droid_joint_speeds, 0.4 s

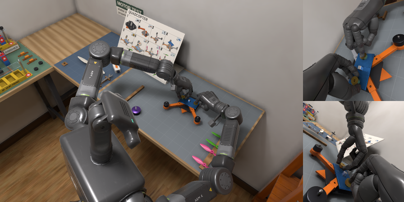R joints 79 4 -55 47 119 -60 -71, 608 128 46, 0 61 -79, -1 79 61, 0, tips 21 44 80, 17 50 125, 6 43 74, -10 40 66, -22 39 60. L joints 123 49 -117 101 85 -45 32, 575 201 45, 0 0 -100, -92 40 0, 15, tips 15 -31 125, 24 -61 125, 6 -62 125, -10 -42 60, -21 -40 54. Torso joints 188. Base. Camera -11 -362 935, 37 54 -76, 82 -57 0

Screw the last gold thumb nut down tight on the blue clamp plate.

[0.00, 0.00, 0.00, 0.01, 0.00, 0.00, 0.01, 1.00, 0.000, 0.000, 0.000, 0.000, 0.000, 0.000, 0.000, 0.000, 0.000, 0.000, 0.000, 0.000, 0.000, 0.000, 0.000, -0.54, -0.01, 0.69, -0.60, 1.15, -0.45, -2.42, 1.00, -0.002, -0.003, -0.002, 0.000, 0.000, 0.000, 0.000, 0.000, 0.000, -0.002, 0.000, -0.002, 0.000, 0.000, 0.000, -0.001, 0.000, 0.000, 0.000]
